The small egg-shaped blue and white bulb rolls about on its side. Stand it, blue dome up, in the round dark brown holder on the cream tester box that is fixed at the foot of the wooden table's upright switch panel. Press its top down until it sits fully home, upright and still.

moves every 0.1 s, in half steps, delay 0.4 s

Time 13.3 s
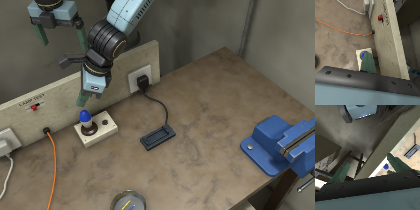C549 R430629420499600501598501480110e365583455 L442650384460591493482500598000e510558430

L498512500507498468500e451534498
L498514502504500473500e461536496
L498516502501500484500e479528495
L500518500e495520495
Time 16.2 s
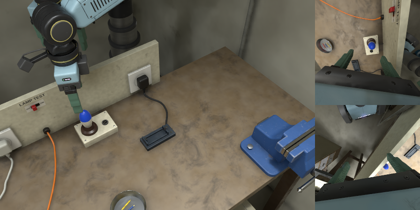C549 R430629420500600501598501480110e365583455 L445639378500600500481500598080e500569428

hold
hold
hold
hold
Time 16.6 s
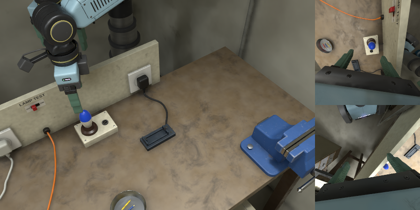C549 R430629420500600501598501480110e365583455 L445639378500600500481500598080e500569428

done
